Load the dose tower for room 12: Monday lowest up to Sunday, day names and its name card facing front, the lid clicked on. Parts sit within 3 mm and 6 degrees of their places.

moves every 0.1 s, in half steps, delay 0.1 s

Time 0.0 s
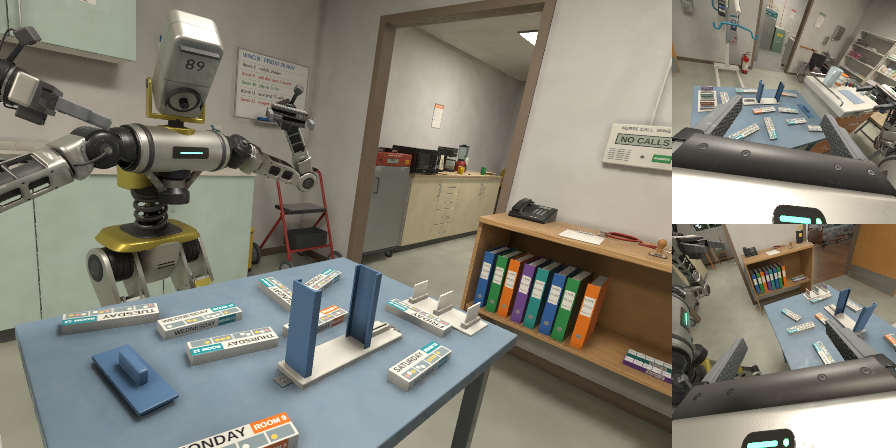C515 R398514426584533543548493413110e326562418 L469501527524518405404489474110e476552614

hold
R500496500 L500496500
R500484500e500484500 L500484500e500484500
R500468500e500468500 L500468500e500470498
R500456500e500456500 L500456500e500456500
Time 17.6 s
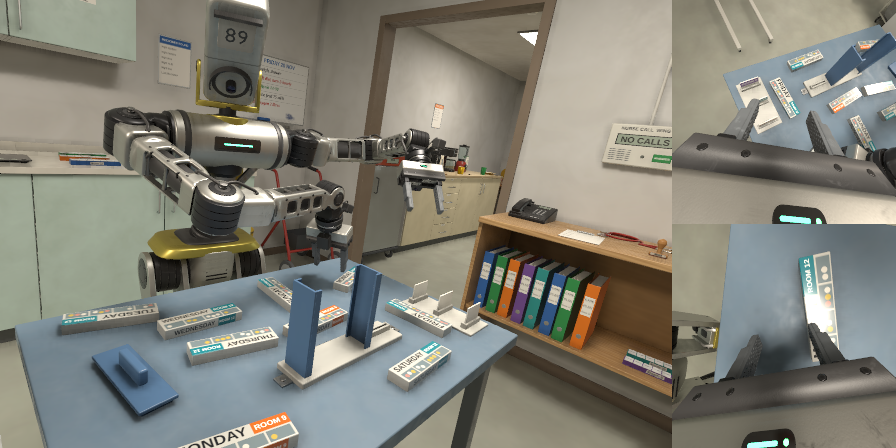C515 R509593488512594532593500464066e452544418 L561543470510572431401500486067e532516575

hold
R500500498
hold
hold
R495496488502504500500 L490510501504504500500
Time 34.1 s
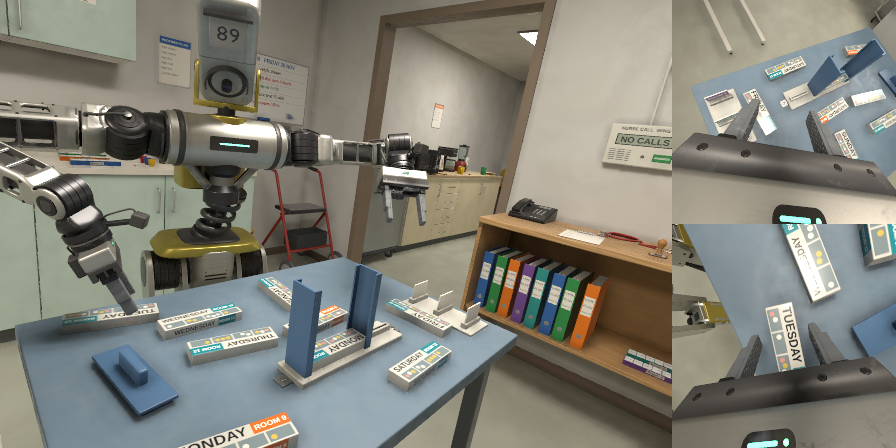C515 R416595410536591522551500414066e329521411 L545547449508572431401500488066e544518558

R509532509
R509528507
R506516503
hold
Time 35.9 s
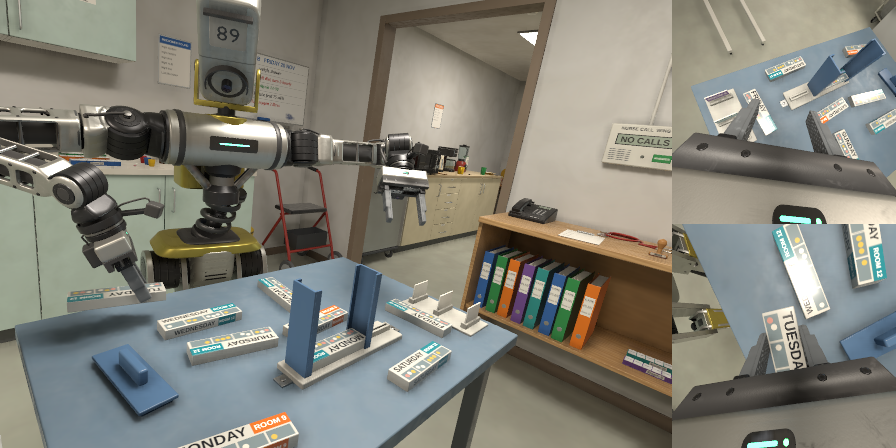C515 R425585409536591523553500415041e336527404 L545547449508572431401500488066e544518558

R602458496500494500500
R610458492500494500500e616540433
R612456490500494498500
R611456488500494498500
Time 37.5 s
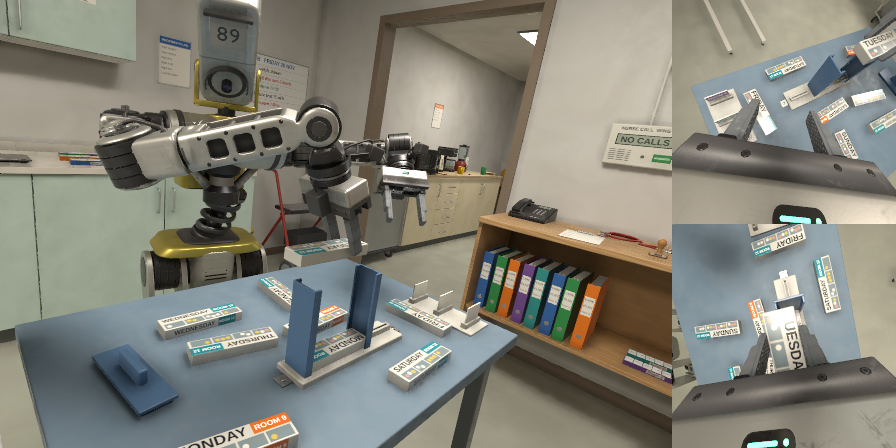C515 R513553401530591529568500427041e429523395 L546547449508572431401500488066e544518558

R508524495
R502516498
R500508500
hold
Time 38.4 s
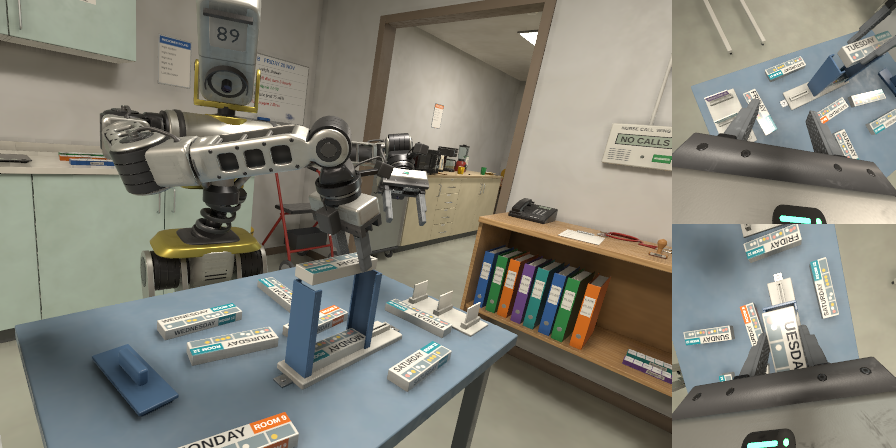C515 R516558401531591529569500427041e431525396 L545547449508572431401500488066e544518558

R502508502
R500512500
R500518500
R500532500
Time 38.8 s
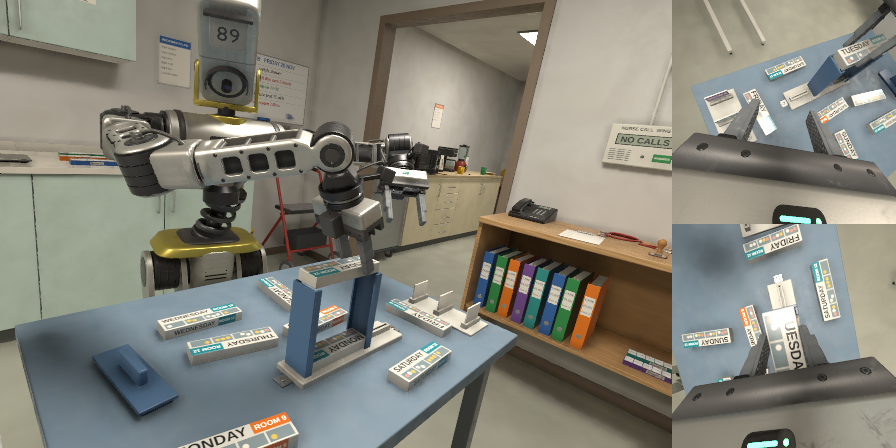C515 R517561402531591529568500427041e431527396 L545547449508572431401500488066e544518558

R500548500
R500566500
R500578500
R500582498
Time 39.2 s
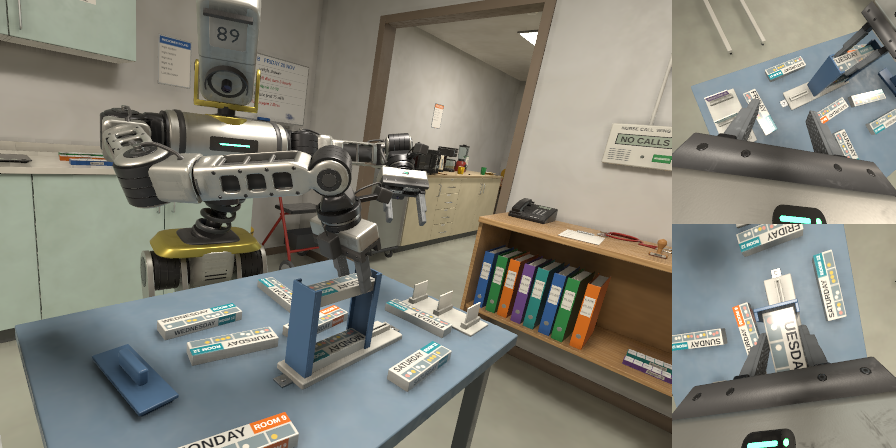C515 R517572402531591529569500427041e430533397 L545547449508572431401500488066e544518558

R500578500
R500566500
R500550500
R500532500
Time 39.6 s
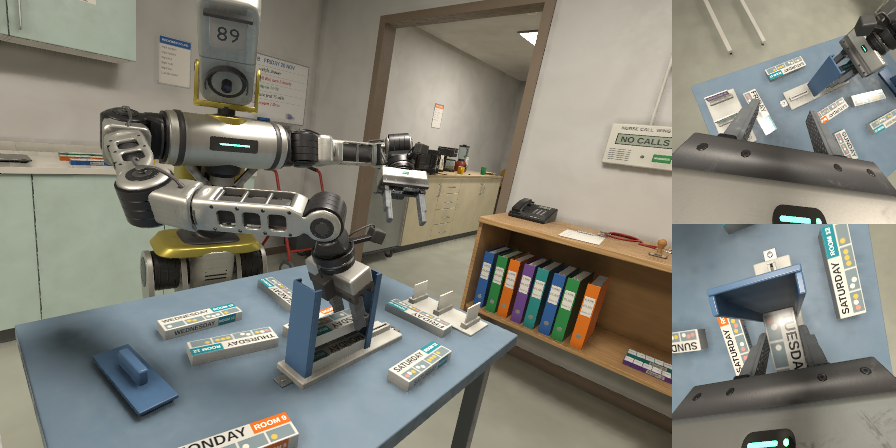C515 R517588401531591529568500427041e429540399 L546547449508572431401500488066e544518558

R500518500
hold
hold
R500502500500500500513
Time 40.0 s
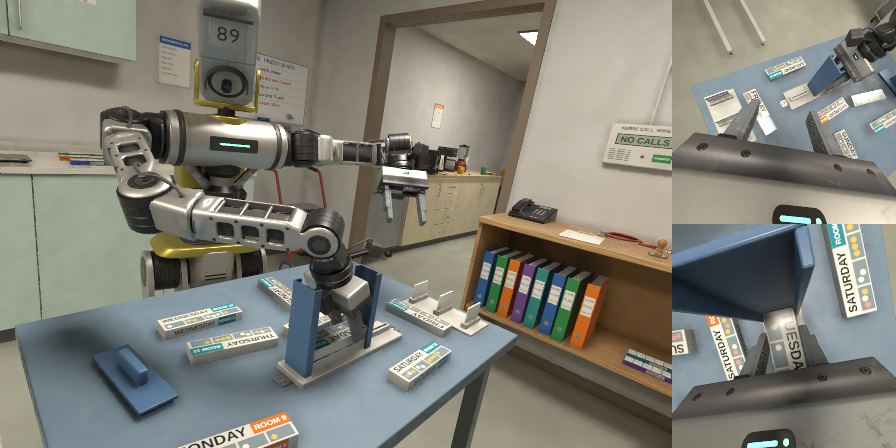C515 R517592401531591529569500427041e429541399 L545547449508572431401500488066e544518558

hold
hold
hold
R500496500
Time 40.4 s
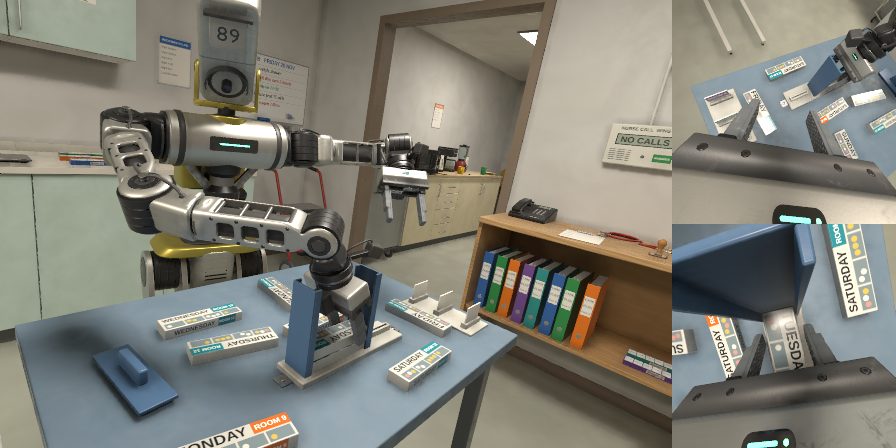C515 R517592401531591529569500427054e429541399 L545547449508572431401500488066e544518558

R500484500
R498468500
R494444501
R486426503500500500512
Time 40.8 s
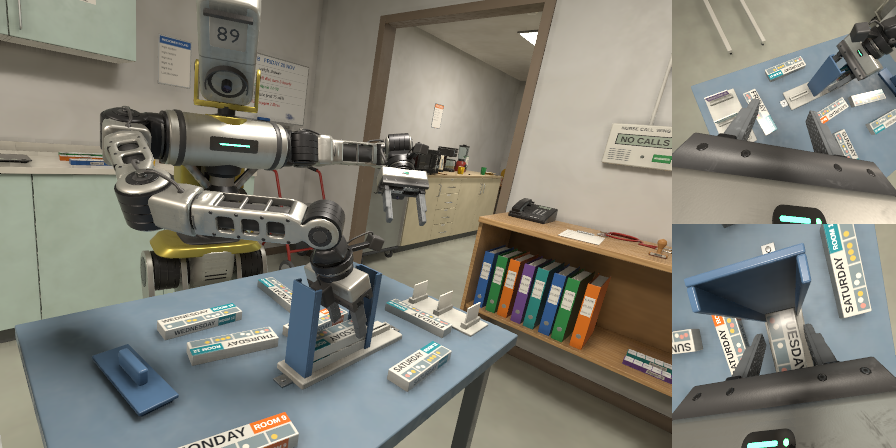C515 R517585402531591529568500427054e428538398 L546547449508572431401500488066e544518558

R472422507
R457432508
R441452512502500498500
R425472515504500498500
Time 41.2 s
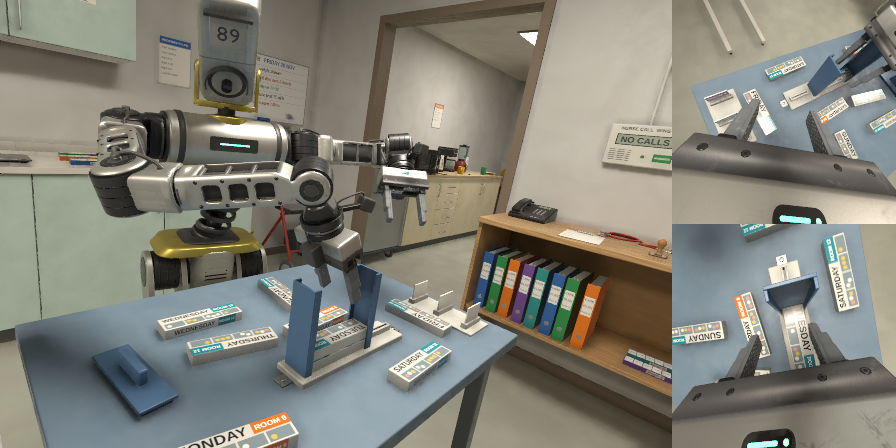C515 R508570403532590529568499427066e419534391 L546547449508572431401500488066e544518558

R409496519504500498500
R400510521504500498500
R392524524504500498500
R390532524504500498500
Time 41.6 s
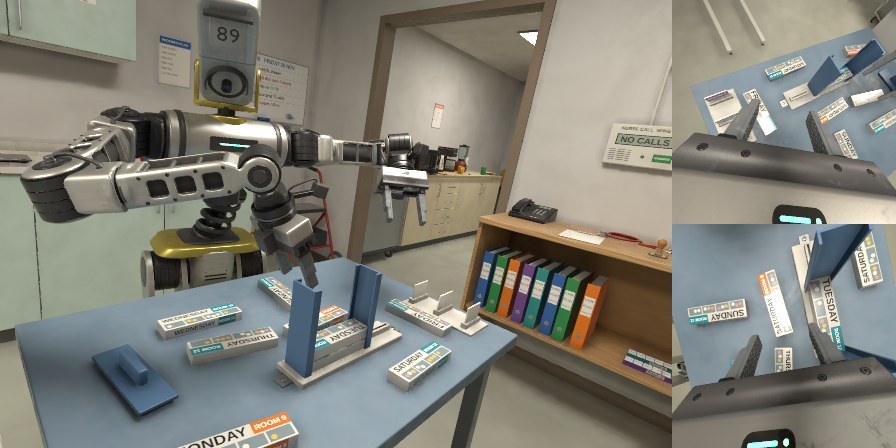C515 R483572409534589530568499427066e397539386 L546547449508572431401500488066e544518558

R388534523504500498500
R388534523506500497500
R394538524
R408544525504500498500
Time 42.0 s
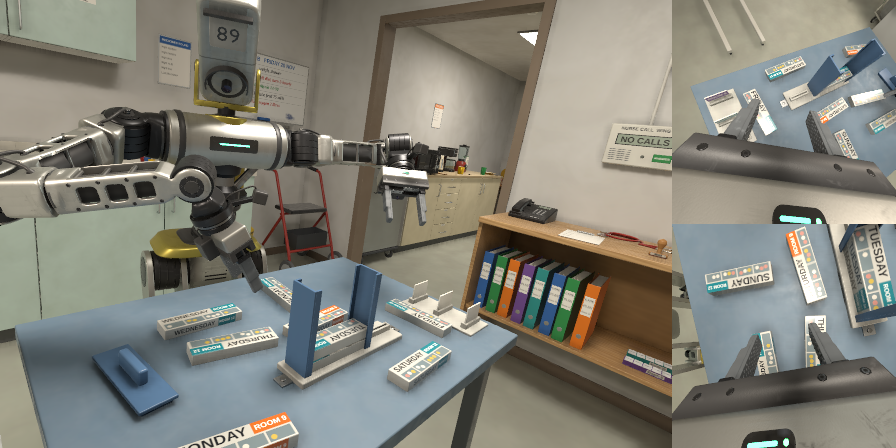C515 R462579413536587532568499426066e372542388 L545547449508572431401500488066e544518558

R438554522
R467562517502500500500
R489552511
R499532506
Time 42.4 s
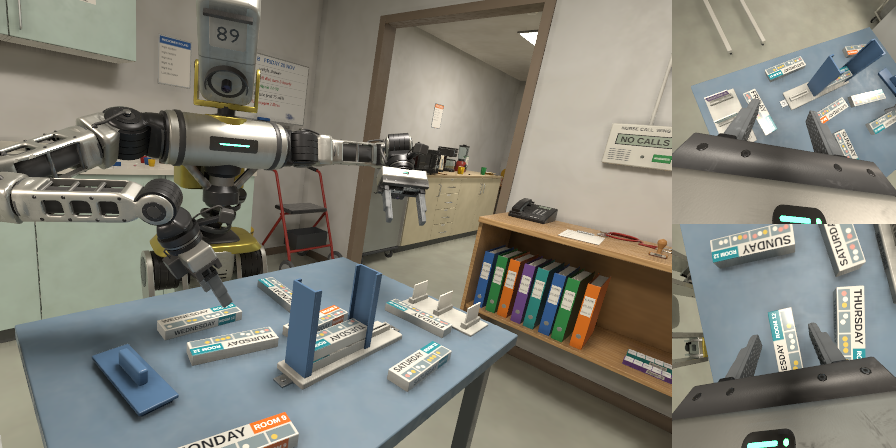C515 R453591417537587534567500426066e361545392 L546547449508572431401500488066e544518558

R502516502
hold
R500500500
hold
R500500500
R504506502
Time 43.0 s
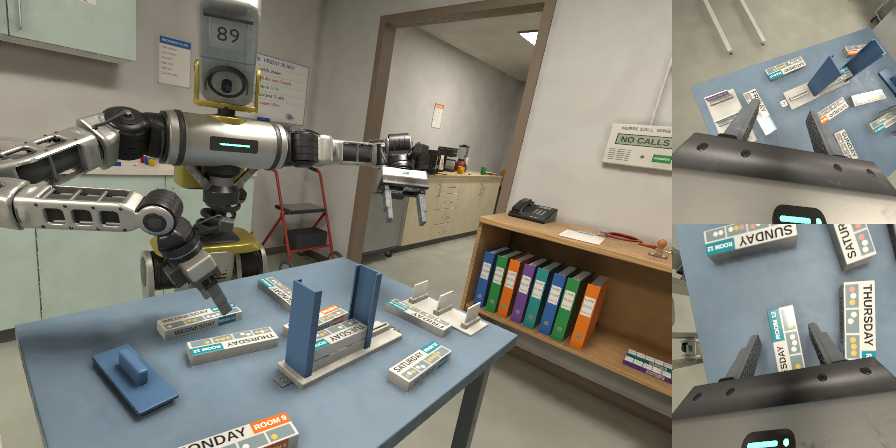C515 R453593417537587534567500426066e361546393 L545547449508572431401500488066e544518558

R507514505
R509524511
R511528511
R511524509
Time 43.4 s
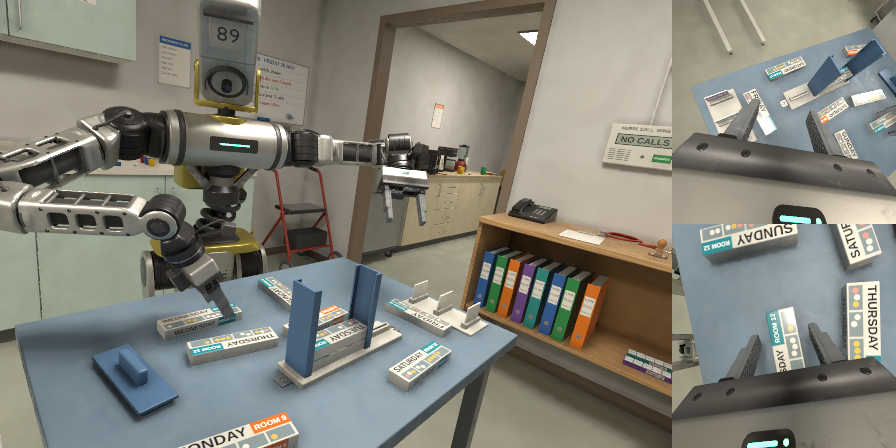C515 R455596419537587534567500426066e363548393 L545547449508572431401500488066e544518558

R507516505
R502508504
hold
hold
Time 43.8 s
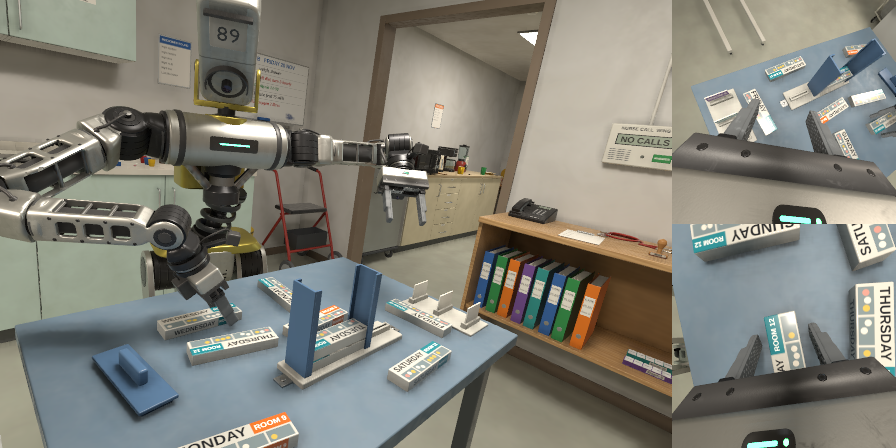C515 R456599420537587534567500426066e364550393 L545547449508572431401500488066e544518558

R502500500500500500468
hold
hold
hold
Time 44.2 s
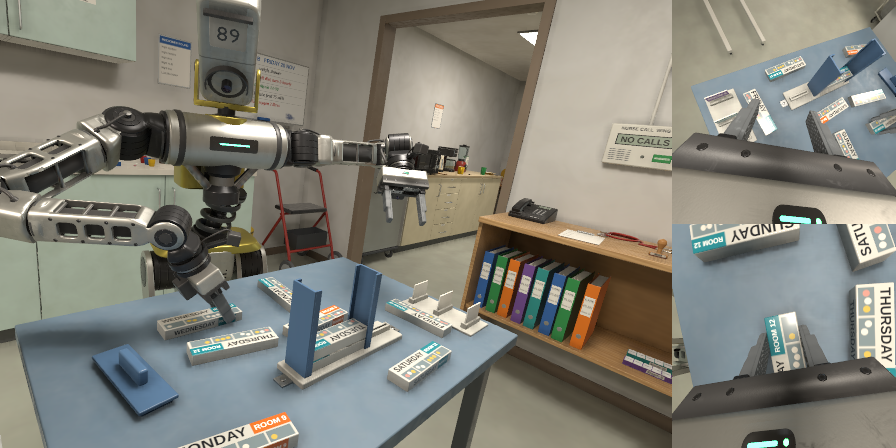C515 R457599420537587534567500426041e365550393 L545547449508572431401500488066e544518558

hold
R500498500500500500492
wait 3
R500488500
R500470500500502500500
R500442498
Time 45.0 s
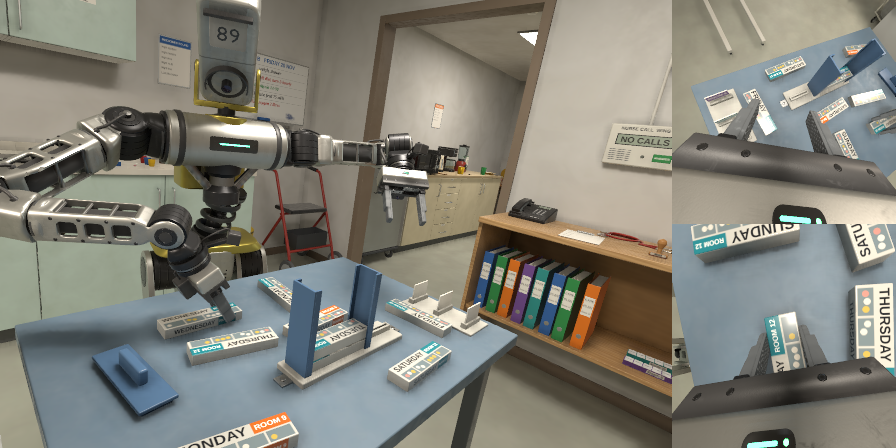C515 R457597420537587534567500426041e365549393 L546547449508572431401500488066e544518558

R502420498500504500500
R509412493500514500500
R517416490500526500500
R523430488500534500500
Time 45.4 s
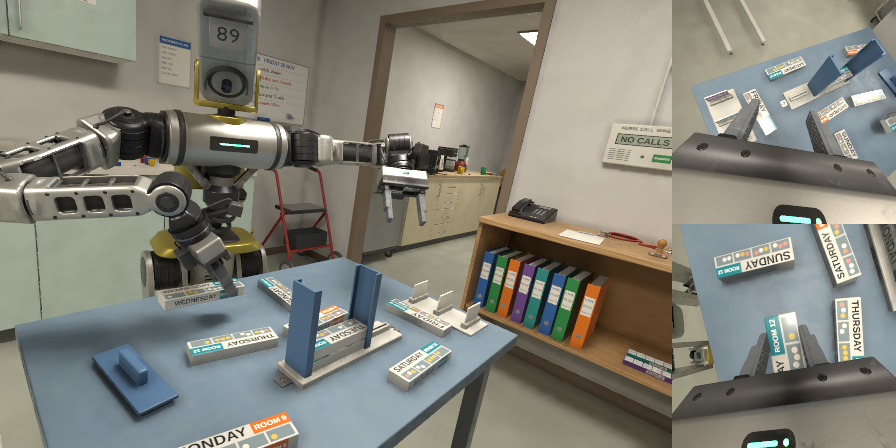C515 R458580419540587530561500421041e366543390 L545547449508572431401500488066e544518558

R525444486500538500500
R528452481500544500500
R532458479502550500500
R534462477500556500500
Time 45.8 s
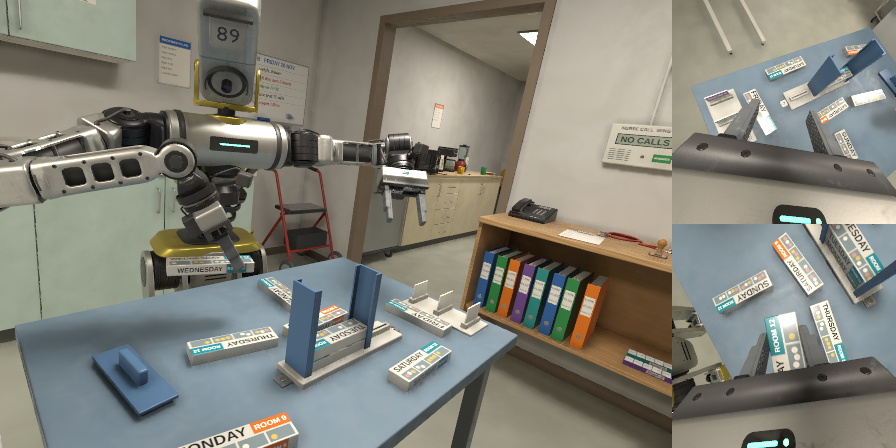C515 R464568415547587517534500406041e372539387 L545547449508572431401500488066e544518558

R536466475500558500500
R536470475500560500500
R534476473500562500500
R534480473500562500500
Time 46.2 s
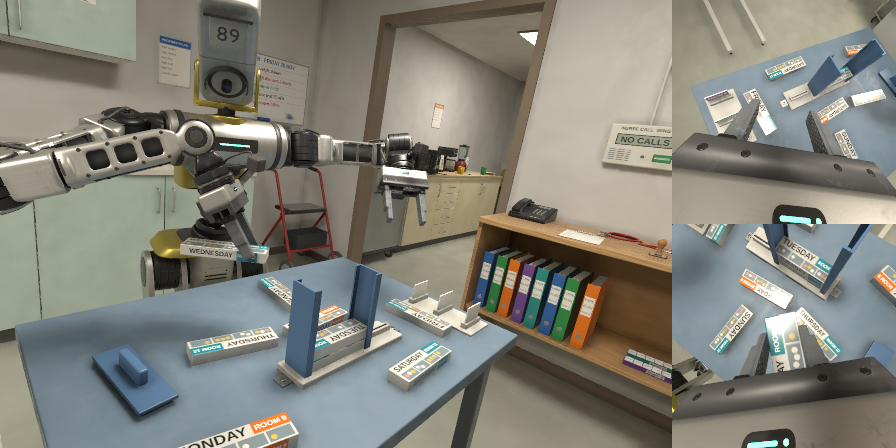C515 R471561410549587495490500400041e383537385 L545547449508572431401500488066e544518558

R534482475500560498500
R532486475500560498500
R530488475500562500500
R530488477500562500500e569468504
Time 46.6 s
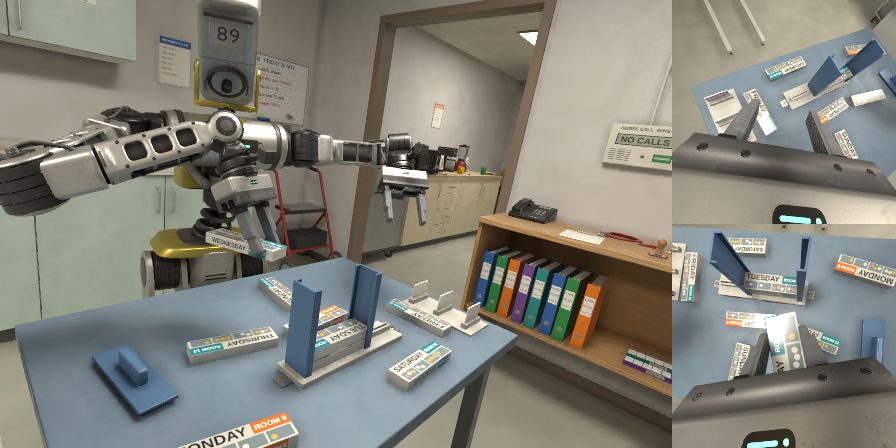C515 R478558404543586473447500415041e399535385 L545547449508572431401500488066e544518558

R530488477500560500500e560442502
R528490477500560500500e559428507
R528490479502560500500e557424511
R528490479502560500500e556424519
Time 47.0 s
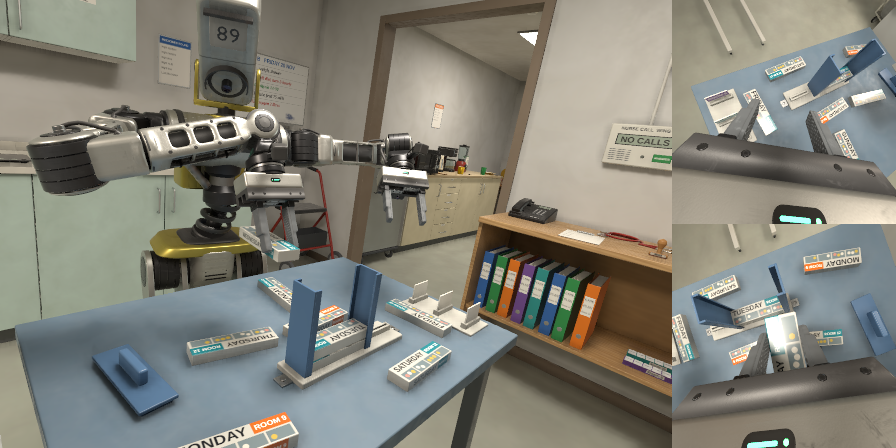C515 R485555399526587457415500448041e412520387 L545547449508572431401500488066e544518558

R526488479500560500500e555428525
R526488479500560500500e557434533
R526490481500560498500e556436539
R527490483500560498500e556442545
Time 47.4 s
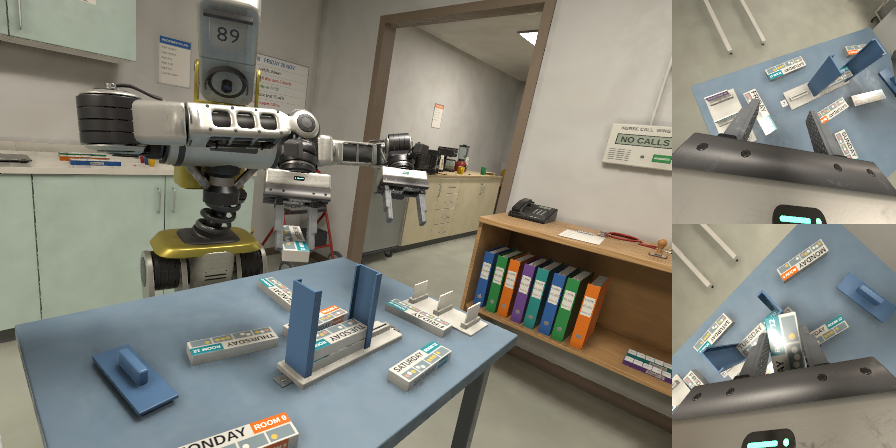C515 R491553394504587450400499491041e424506394 L546547449508572431401500488066e544518558

R527488483500560500500e559458551
R527490483500560500500e559472555
R529492483500558498500e561492555
R527496483500556498500
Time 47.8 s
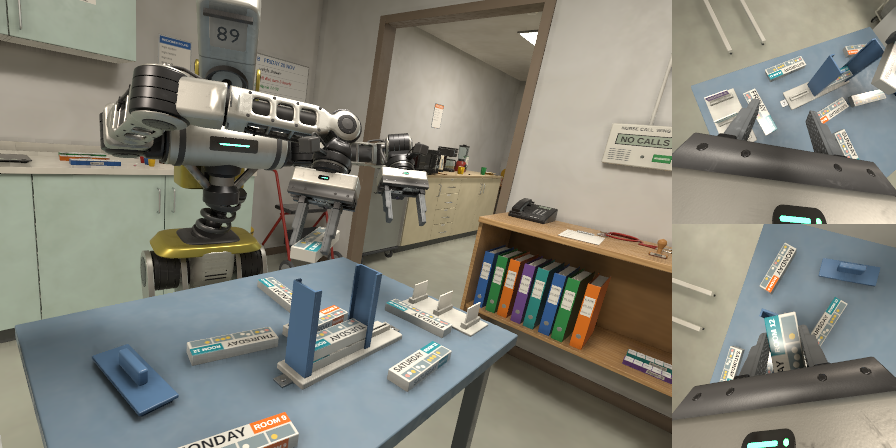C515 R497551390482586453407500536041e438499405 L546547449508572431401500488066e544518558

R525506486500552500500
R521518490500544500500
R515526493498532500500
R507526493498518498500
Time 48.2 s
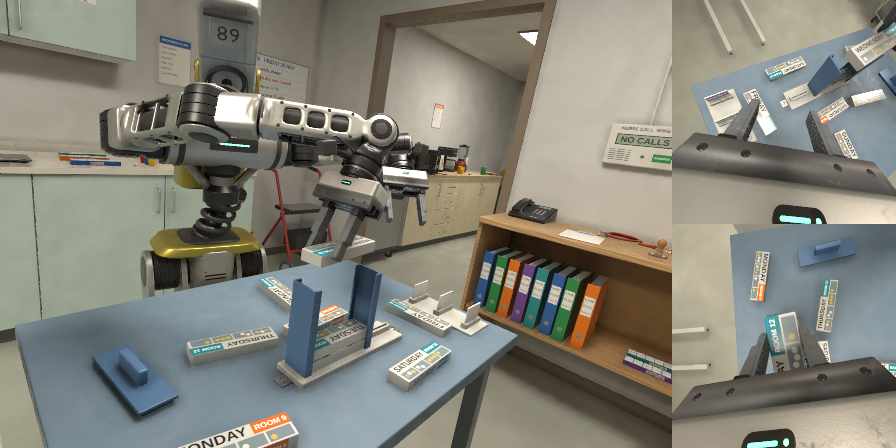C515 R502553388466587463426500567041e450507417 L546547449508572431401500488066e544518558

R504522498500508498500
R500514498
R500506500
R500502500
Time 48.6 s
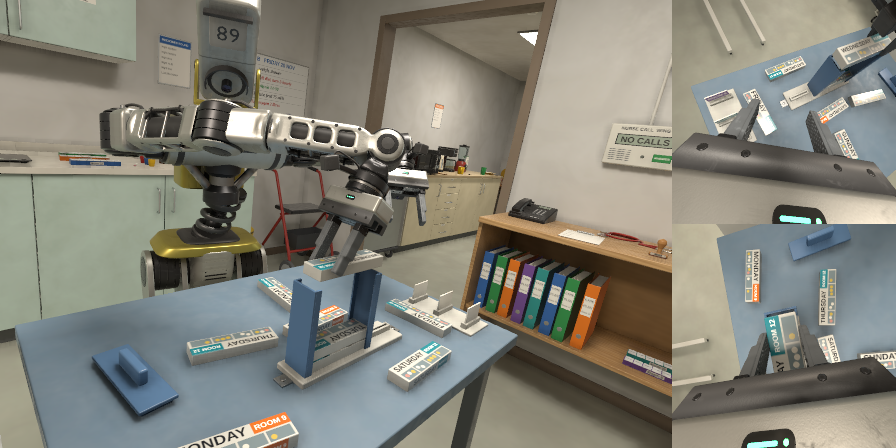C515 R503557388465587465430500571041e451509418 L545547449508572431401500488066e544518558

hold
hold
R495504492
R489506487
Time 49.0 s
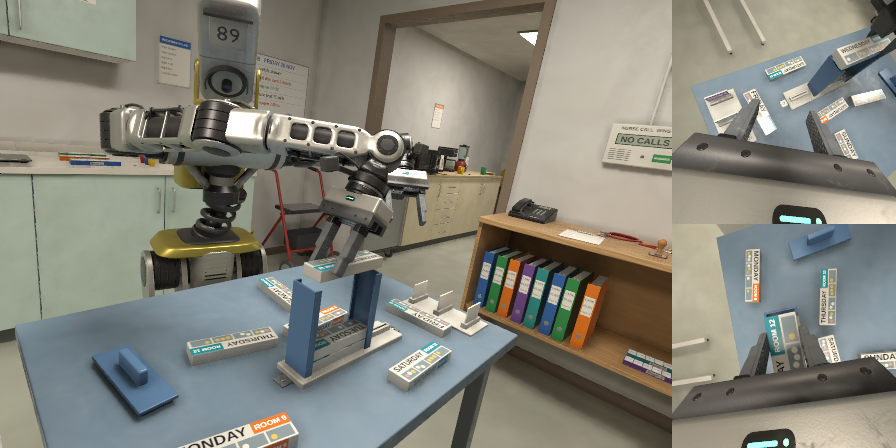C515 R502558387465587465430500571041e450509418 L546547449508572431401500488066e544518558

R491508491
R498508498
R500512500
R500518500
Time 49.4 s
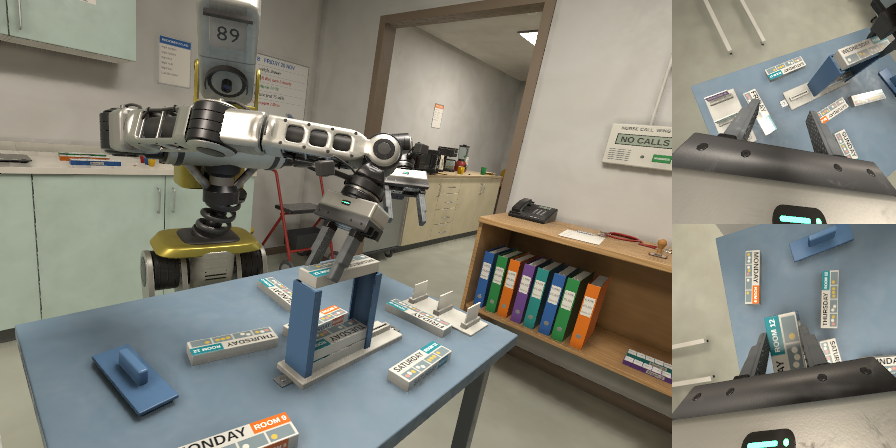C515 R501560386465587465430500571041e449510416 L546547449508572431401500488066e544518558

R500528500
R500538500
R500554500
R500566500
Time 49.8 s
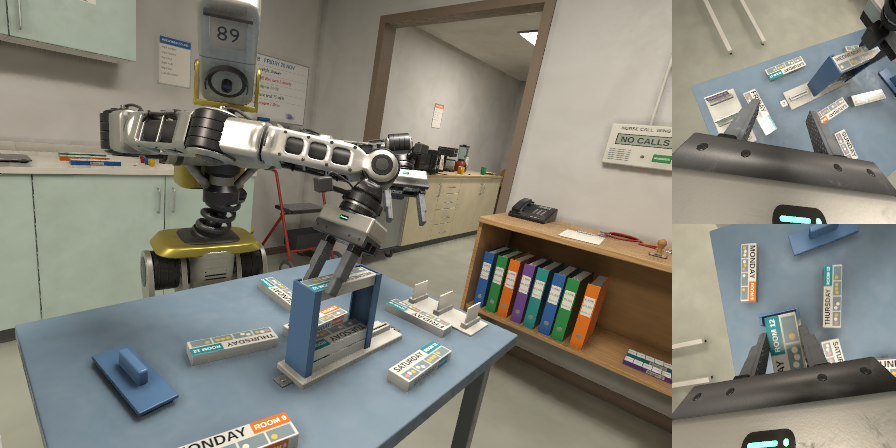C515 R501568386465587465430500571041e449514415 L546547449508572431401500488066e544518558

R500570500
R500566500
R500554500
R500542500
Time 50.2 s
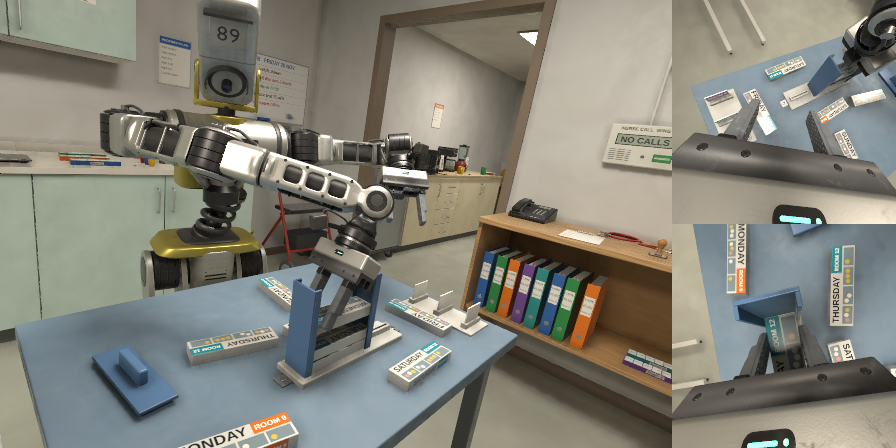C515 R501583386465587465430500571041e450522416 L546547449508572431401500488066e544518558

R500526500
R500516500
hold
hold
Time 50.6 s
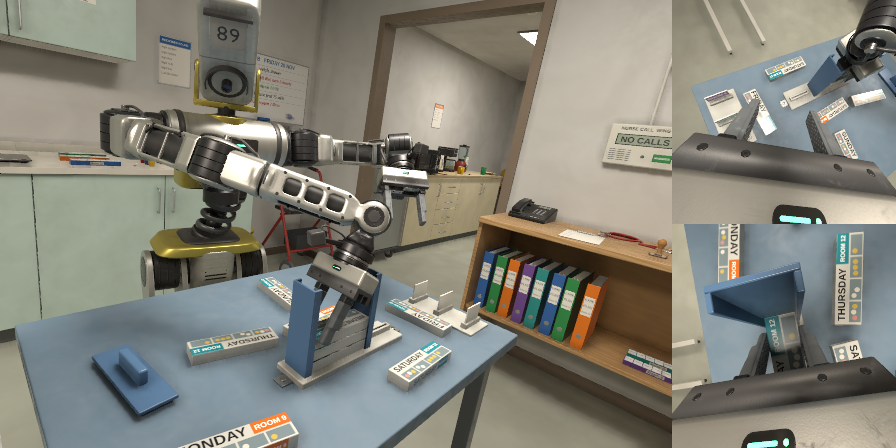C515 R501586386465587465430500571041e451524417 L545547449508572431401500488066e544518558

hold
R500502500500500500513
hold
hold
hold
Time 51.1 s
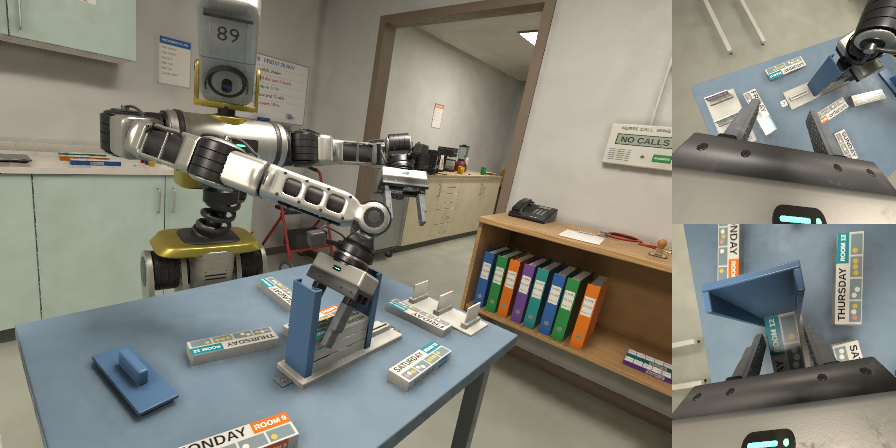C515 R501587386465587465430500571054e451525417 L545547449508572431401500488066e544518558

R500492500
R500480500
R500456500
R500426500
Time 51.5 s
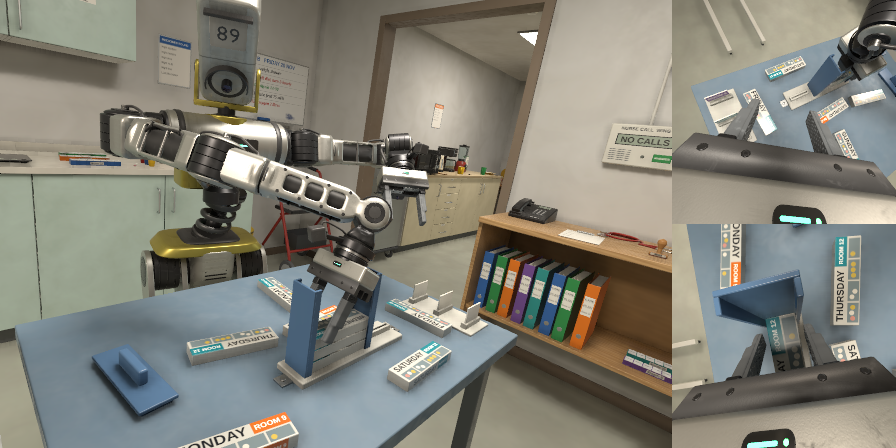C515 R501582386465587465430500571054e450522416 L546547449508572431401500488066e544518558

R500404500 L494502497500502500500
R500394500 L483506488502506500500
R490398497500492502500 L463512473504514500500
R475412492500480504500 L440520457504524500500
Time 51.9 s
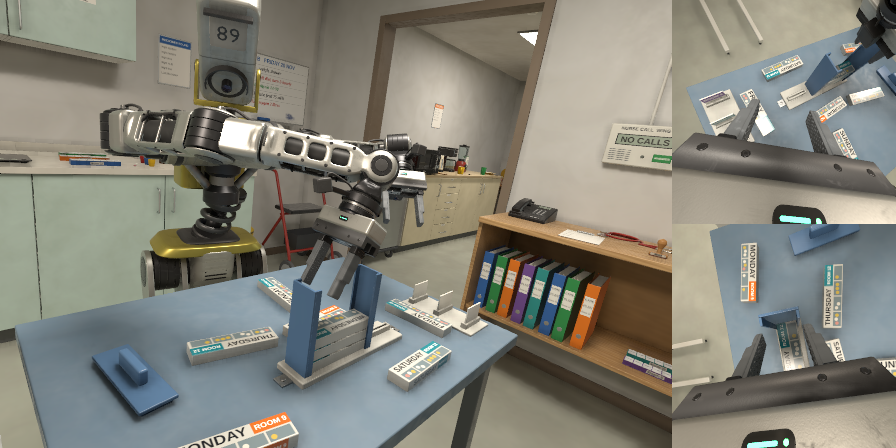C515 R500560386465587464428500569054e448509414 L542549446505573432400500493066e545517555

R458436486496470502512 L423526445506530499500
R446462481494460503500e420436439 L414530442508534499500
R436482480494452505500e408440442 L410530438508536499500
R428492479494446505500 L408530436508536499500
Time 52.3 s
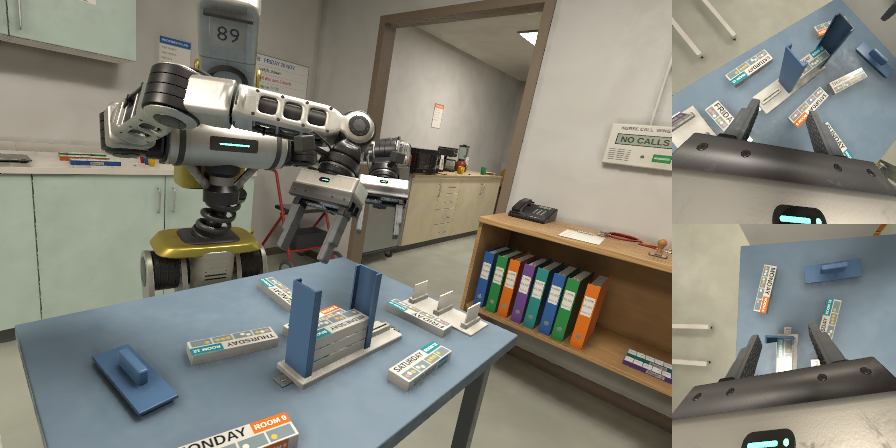C515 R489550382476584452411501546066e431496401 L523555433489576436402500518066e552515537

R424496479494440505500 L403532435508538499500e513488386
R424498479494438503500 L403534433508538497500e503492377
R424498481494440503500 L405532433508538495500e492494376
R426498483492440501500 L403532435508538497500
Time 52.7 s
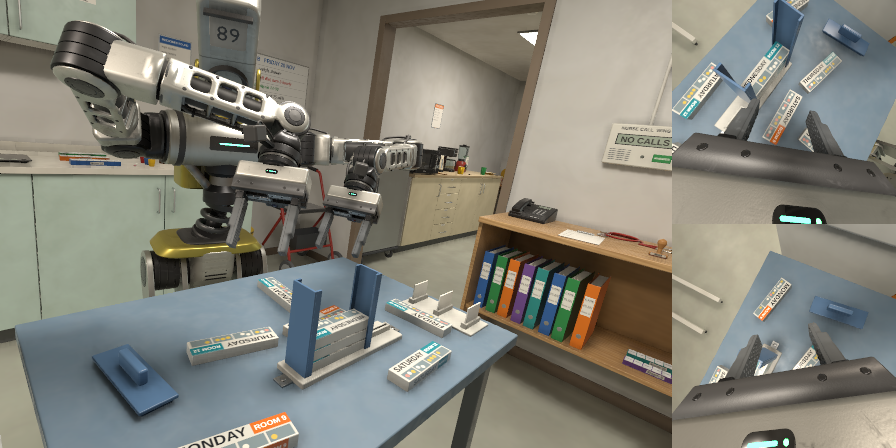C515 R471549377502581441400500496066e405490391 L500563417472581449413500549066e553513510

R426498483492440501500e357516475 L403532435506538497500
R424496483494440499500 L406532437506538495500
R424498485494440499500 L408532436505538493500
R424498485494440499500 L408536436505536493500
